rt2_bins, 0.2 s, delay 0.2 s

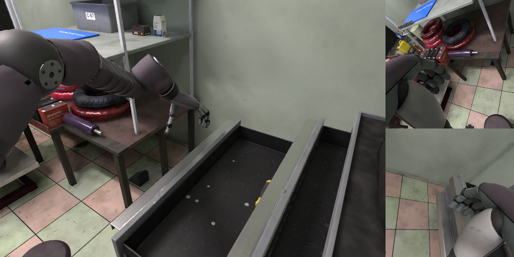R 637 -645 204, 0 0 -100, 26 -97 0, 114, tips 15 -25 137, 21 109 141, 4 109 141, -13 110 136, -28 111 118. L 560 -73 474, 0 0 -100, -100 0 0, 114, tips 15 24 137, 21 -109 141, 4 -109 141, -13 -110 136, -28 -111 118. Camera -87 -544 648, 84 -15 -53, -18 -98 -1

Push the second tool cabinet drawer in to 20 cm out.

0 120 121 107 128 128 128 0 128 128 128 128 128 128 128 128 128 128 128 128 128 128 128 128 128 128 128 128 128 0 128 128 128 128 128 128 128 128 128 128 128 128 128 128 128
